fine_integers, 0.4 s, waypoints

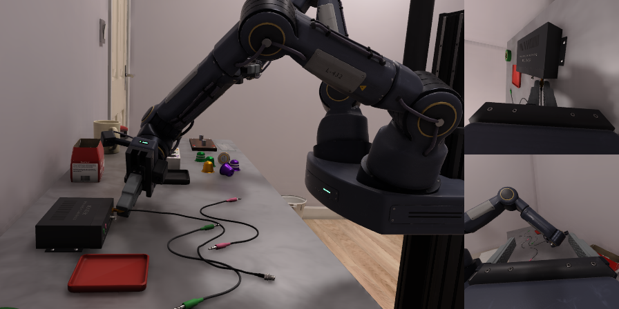R 397 -121 1074, 40 91 -7, 92 -40 1, 110. L 607 226 824, 26 79 -55, 0 -57 -82, 7. Camera 537 958 1058, -15 -97 -18, -99 14 6
39718,-12076,107389,-15681,-10290,-14675,11000,60672,22642,82409,-21627,1475,-2850,744

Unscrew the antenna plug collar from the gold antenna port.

39722,-12084,107383,-15679,-10305,-14685,11000,60654,22947,82477,-26306,886,-3407,41
